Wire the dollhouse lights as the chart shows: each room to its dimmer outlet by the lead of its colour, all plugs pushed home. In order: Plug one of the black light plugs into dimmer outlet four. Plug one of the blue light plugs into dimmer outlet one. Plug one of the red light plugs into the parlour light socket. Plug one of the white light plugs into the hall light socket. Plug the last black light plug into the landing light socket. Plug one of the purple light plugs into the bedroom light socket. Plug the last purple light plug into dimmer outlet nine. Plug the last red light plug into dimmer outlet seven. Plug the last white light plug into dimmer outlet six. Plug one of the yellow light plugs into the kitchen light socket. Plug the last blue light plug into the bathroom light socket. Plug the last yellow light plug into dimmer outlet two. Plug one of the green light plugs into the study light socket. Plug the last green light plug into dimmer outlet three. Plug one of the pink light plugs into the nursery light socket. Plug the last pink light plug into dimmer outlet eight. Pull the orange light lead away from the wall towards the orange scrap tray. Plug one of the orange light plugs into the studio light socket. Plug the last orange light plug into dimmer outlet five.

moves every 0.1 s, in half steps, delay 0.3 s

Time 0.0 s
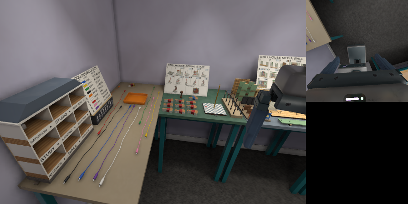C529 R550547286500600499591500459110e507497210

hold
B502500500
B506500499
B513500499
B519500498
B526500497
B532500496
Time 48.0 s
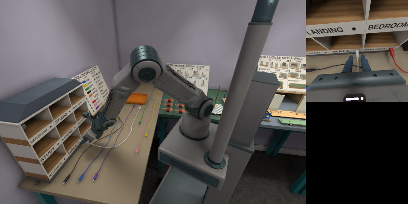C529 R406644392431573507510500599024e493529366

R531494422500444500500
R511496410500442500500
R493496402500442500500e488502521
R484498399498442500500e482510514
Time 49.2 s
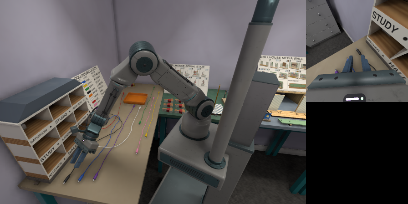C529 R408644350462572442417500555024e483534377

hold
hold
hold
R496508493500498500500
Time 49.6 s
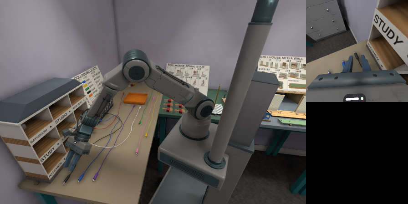C529 R404646349468572439412500547024e481537377

R493516483498496500500e489520488
R489530476498494500500
R489538474500492500500
R492538481
R496534491
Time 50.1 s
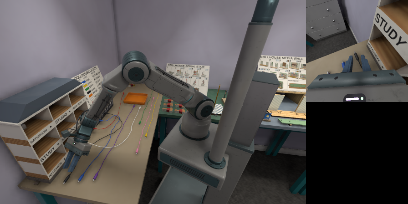C529 R403648347469572438411501546024e479540376

R500522498
R500512500
R500504500
hold
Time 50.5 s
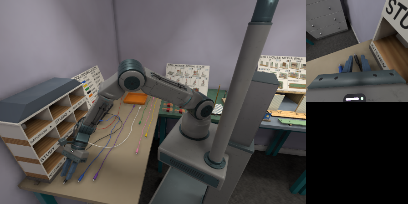C529 R402655344471572437410501543024e476546375

hold
R500500502500500500475
hold
hold
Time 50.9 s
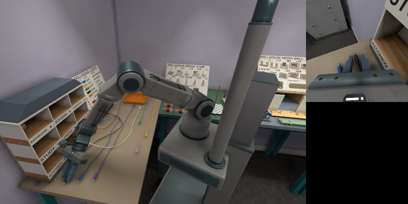C529 R402656344471572437410501543024e475546375

hold
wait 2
R506490499
R512480498
R527462501500506500500
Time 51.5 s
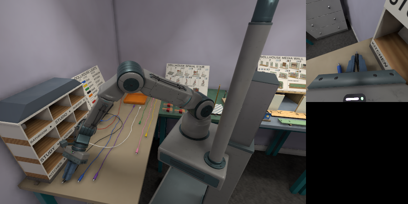C529 R402656344471572437410501543010e475546375

R538448507500516500500
R550440517500530500500
R554440528500542500500e570416494
R548446548500552500500
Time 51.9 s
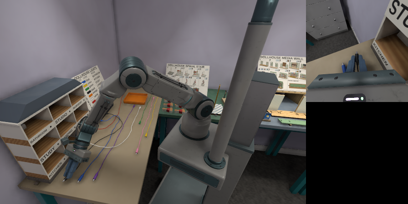C529 R406650344467572439412501547010e480538375

R534452567500556500500
R519458586500556498500
R510460594500556498500
R505460599502556500500e549464498
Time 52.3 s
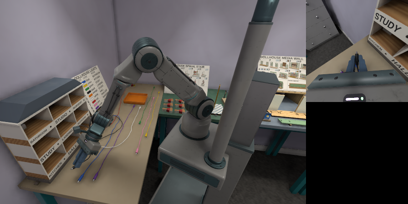C529 R416639353449572453433500574010e494523375

R503460597502556500500
R500462594500558500500
R494466591500558500500
R477476578500554500500
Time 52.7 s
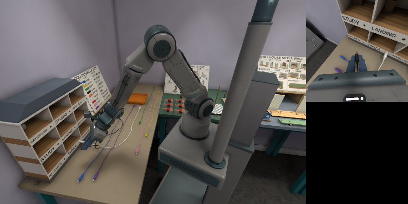C529 R417630372435572476466500594010e504515376

R461484561502550500500
R457492541502538500500
R466496523502526502500
R480498512500514502500
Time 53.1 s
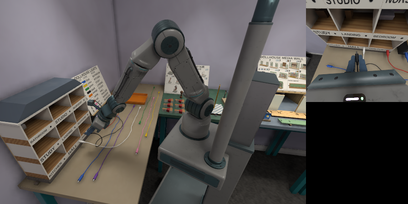C529 R413625388431573502503500600010e507514373

hold
hold
hold
R494498501
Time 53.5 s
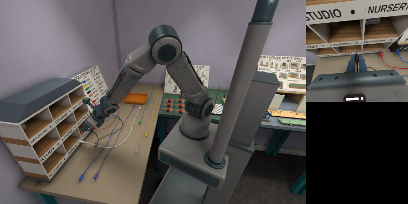C529 R408625391432572511516500599010e505517369

R489498504
R479496506
R473494507500502500500
R473494507
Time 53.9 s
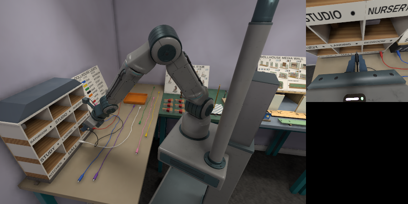C529 R407624392432572511516500599010e505517369

R476496505
R480498504
R482500504
R484500503
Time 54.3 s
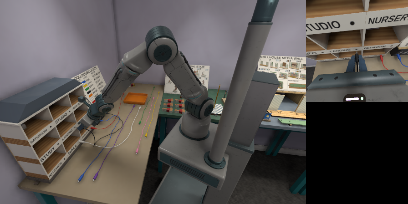C529 R402624393432572512516500599010e502518372

R482500504
R476500505
R474500505
R478500504
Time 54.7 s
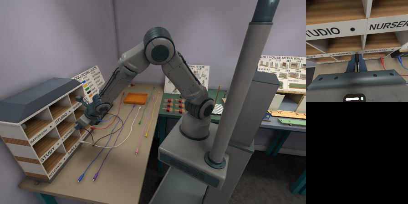C529 R399624393432573512517500599010e500519374

R476500505
hold
hold
R490500502
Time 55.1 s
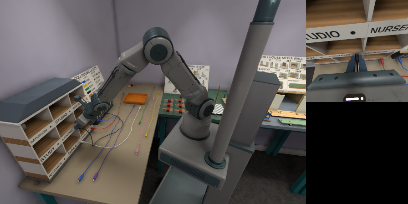C529 R398624393433574511516499599010e499519376

R500500500
R504500499
R502500500500500502510
R502498502500500500508
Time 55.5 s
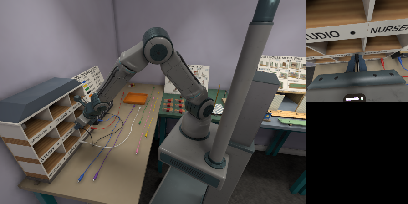C529 R398624393432573511516500599010e499519375

hold
hold
hold
hold
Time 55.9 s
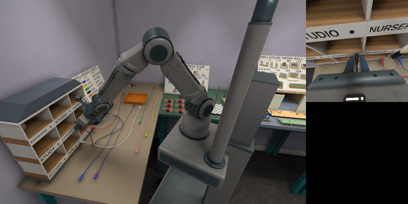C529 R399623394432572511516500599018e500519374

R508496498
R518490496
R535478493500498500500
R553474491500494500500
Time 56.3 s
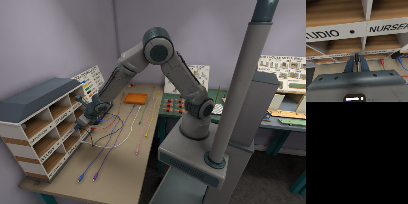C529 R399623393432572511516500599018e500518374

R575476487500482500500
R591486484500468500500e560454535
R602492482500456500500
R608498479500450500500
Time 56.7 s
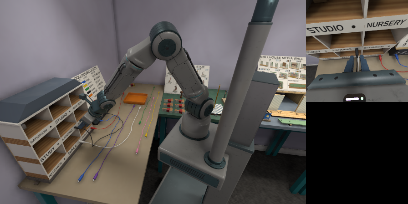C529 R409619391431572508511500599018e509512375

R608500479500448500500
R603504475500446500500
R587512464498446498500
R567526448500446498500
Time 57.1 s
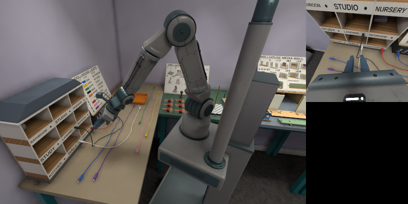C529 R430618388432572485479500598018e520504386

R541544429500446498500e460518482
R521556412500446500500
R511564404500446500500
R507564403500448500500
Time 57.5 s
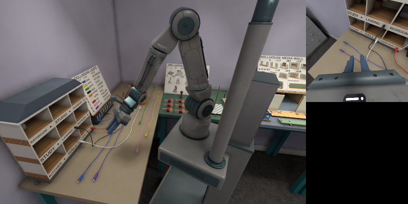C529 R445622378443572461444500583018e520503390

R500564410500448500500
R486560421498448500500
R462552451498448498500e418566478
R442544477500452500500
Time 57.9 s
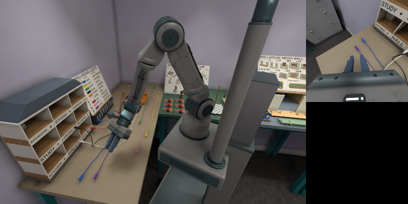C529 R447635359460572443418500557018e505513381

R443532499500462500500
R458520504500474500500
R479506506500488500500
R492500502
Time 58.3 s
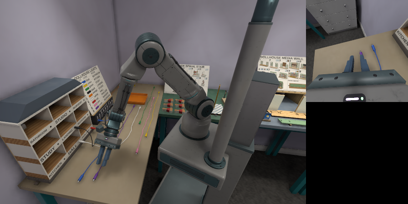C529 R437645352481572433404501528018e490525378

hold
hold
hold
R498508492
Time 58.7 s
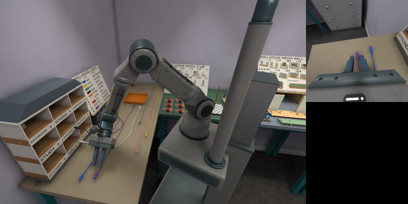C529 R435645353485572432403501522018e487528379

R497518484
R495530475500502500500
R495538473
R496538480
R498534490
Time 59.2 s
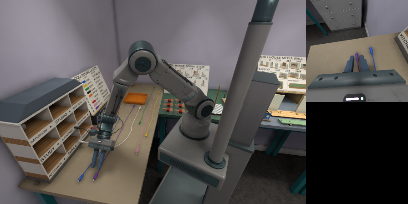C529 R434649350485572432403501523018e486530377

R500522498
R500512502
R500504502
hold
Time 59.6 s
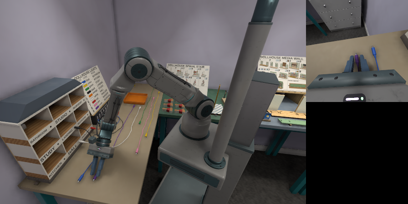C529 R433655347484572432403501523018e482535376

hold
R500500500500500500481
hold
hold
hold
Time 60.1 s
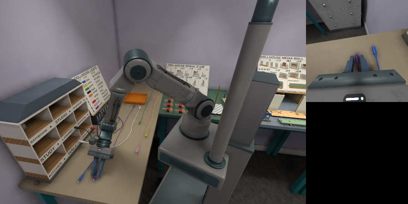C529 R433656347484572432403501523018e482536376

hold
hold
R500490500
R500476502500502500500
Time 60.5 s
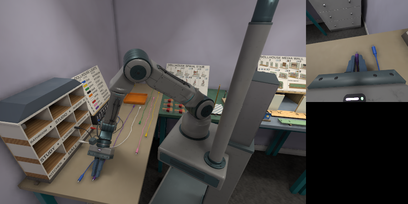C529 R433656347484572432403501523010e482536376

R500456512500510500500e527464503
R500440529500520500500e540450508
R496434552500534500500
R494436573500546500500
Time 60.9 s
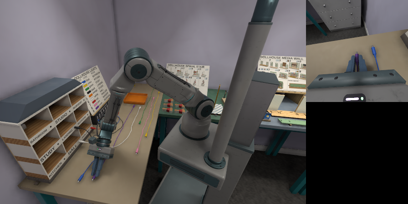C529 R433653347484572433403501524010e485532376

R490448592500552500500
R487458600500556500500
R483466609500556500500
R483468611500556500500e531472522
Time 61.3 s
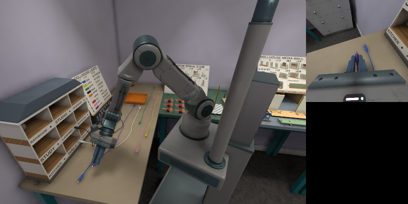C529 R432640359467572439413501548010e494520382

R484470613500556500500e530476517
R483470611500558500500e527478515
R484470613502558500500e525478515
R481470612502556500500e523482514
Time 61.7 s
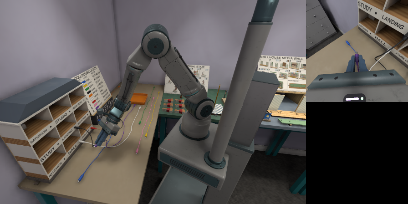C529 R429634381446572456437501578010e501514387

R478474606502556500500e516490507
R471476600500556500500e508496500
R457482582500552500500
R445490564500548500500
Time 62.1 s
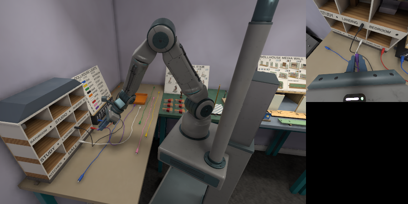C529 R425628403434572481473500596010e505511390

R451498542500536500500
R464498524500524502500
R482498512502512502500
hold
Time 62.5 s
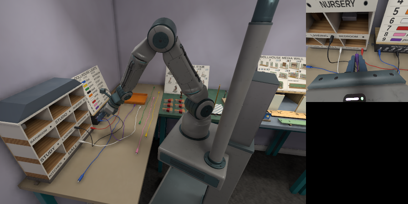C529 R416625419431573505508501600010e502513388

R498500500
hold
hold
R494498501
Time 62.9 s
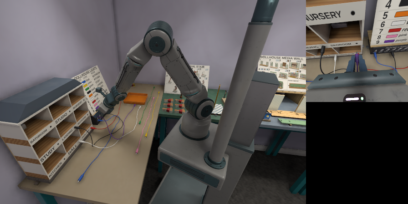C529 R413625421432572511516500599010e501514386

R489498504
R479496508500498500500
R475494507
R475494507500498500500
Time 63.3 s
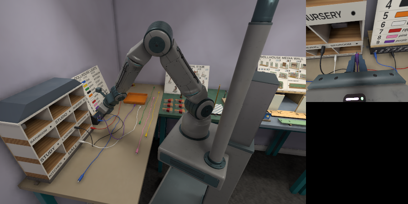C529 R412624421432572511515500599010e501514387

R478496504
R480498504
R482500504
R482500504
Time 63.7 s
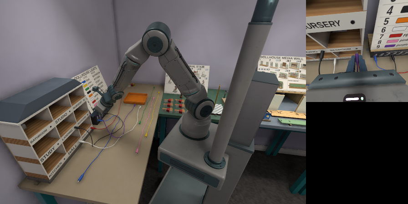C529 R407624422432572510514500599010e499515390

R482500504
R478500504
R474500505
R474500505
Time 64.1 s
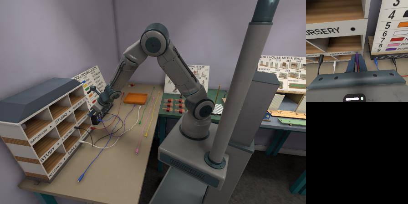C529 R404623423432573510514500599010e498516392

R478500504
hold
hold
R490500502
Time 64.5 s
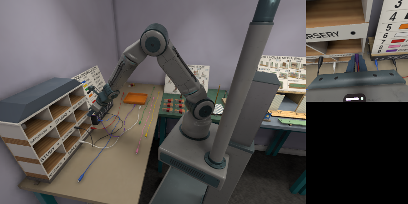C529 R403624423433573510514500599010e497516394

R500500500
R504500499
R502500500500500502510
R502498500500500500508
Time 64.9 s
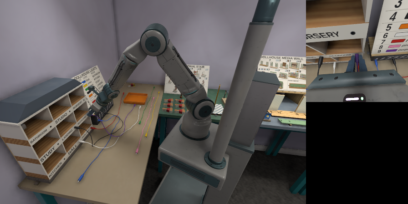C529 R403624423432573510514500599010e497516393

hold
hold
hold
hold
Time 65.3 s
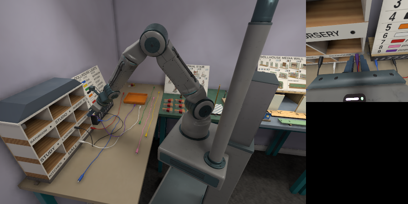C529 R403623423432572510514500599018e497516392

R508496498
R520488498
R536480499500502500500
R552478504500508500500e539476480
R569488517500520500500e538482458
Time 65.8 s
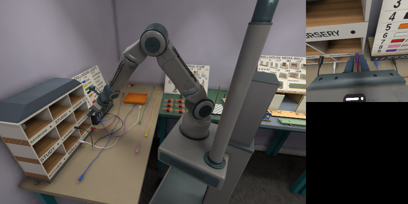C529 R404623423432572510514500599018e499515392

R582500535500532500500e529492443
R585514557500544500500
R580522574500550500500
R567526591500554500500
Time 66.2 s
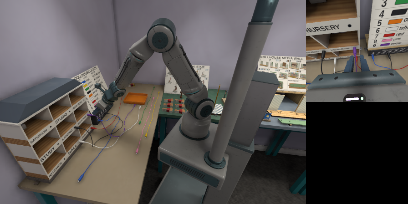C529 R416620425433572516523500597018e506511385

R559528600500554500500
R552528606500552500500
R552528608500552498500
R550526608502552500500
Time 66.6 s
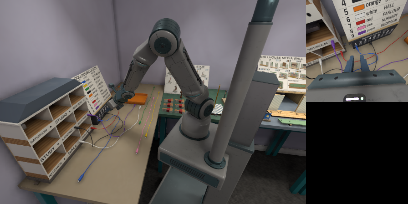C529 R431624440442572538555500584018e503515377

R552526606502552500500
R551526604500552500500
R552526606500552500500
R550530606500552500500
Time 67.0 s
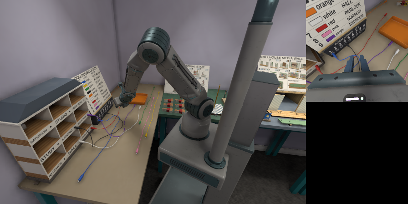C529 R441629462459572556581500559018e493523378

R547534601500550500500
R541544594500550500500
R535552583500548500500
R524546560500538498500
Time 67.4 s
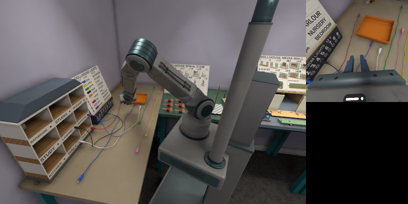C529 R451635483482572567597500526018e481533386

R514532538500524500500
R507516517500512500500
hold
R500500500
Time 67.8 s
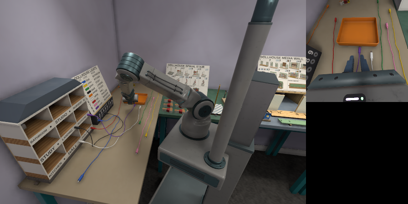C529 R457644498503572569600499496018e472545394

hold
hold
R502506512
R505514526502498500500
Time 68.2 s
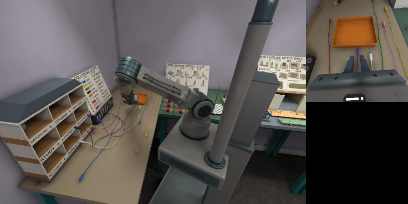C529 R457646500505572569600499493018e471546394

R506526542502496500500
R507532547500496500500
R507536537
R504536522
R499528504
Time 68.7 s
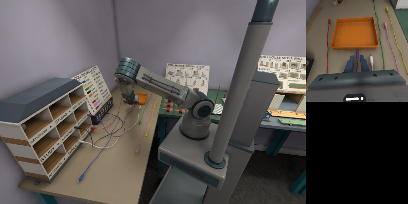C529 R458649505504572570600499495018e469550401

R500518500
hold
hold
hold
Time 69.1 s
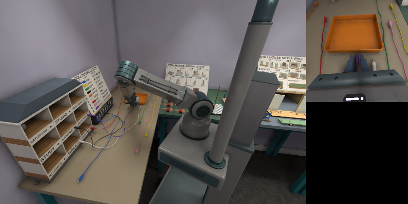C529 R459656509504572569600499495018e467554405

R500500500500500500481
hold
hold
hold
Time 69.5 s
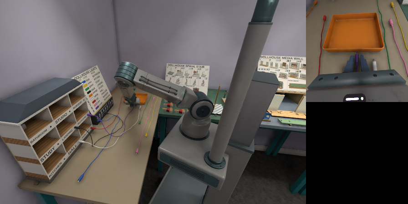C529 R459656509504572569600499495016e467554405

hold
hold
R500490500
R500478500500498500500
R498462498500490500500
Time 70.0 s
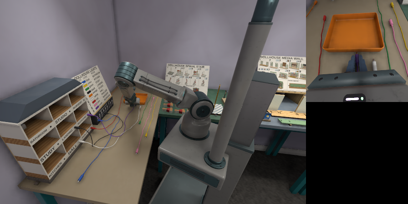C529 R459656509504572569600499495010e467554405

R495452497500482500500
R489450494500468500500
R480456494500456500500
R469470490500448500500e539442533
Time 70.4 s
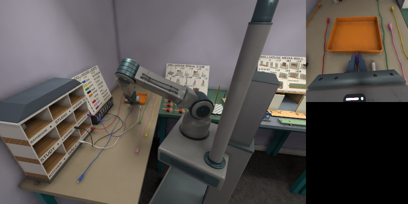C529 R458650509500572569600499501010e470547405

R458484486500446500500
R450494483498446500500
R448498484498446502500
R448500484500444502500
